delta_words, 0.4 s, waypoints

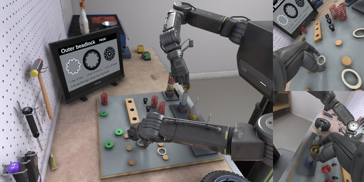R 221 436 689, 35 94 1, 2 0 -100, 15, tips 13 20 104, 12 56 105, 6 38 53, -9 36 48, -18 35 43. L 35 576 505, 5 100 5, 51 2 -86, 22, tips 13 -15 104, 13 -63 105, 5 -37 62, -8 -34 55, -18 -32 50. Base. Camera 601, 2 57 82, 100 -3 0

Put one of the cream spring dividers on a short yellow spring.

R right 1 down 47 away 1 tipaway 0 close 14t501514497i502486496m500500500r500500500l500500500 L right 1 down 2 close 19t500495500i500508500m500500500r500500500l500500500 B500500500
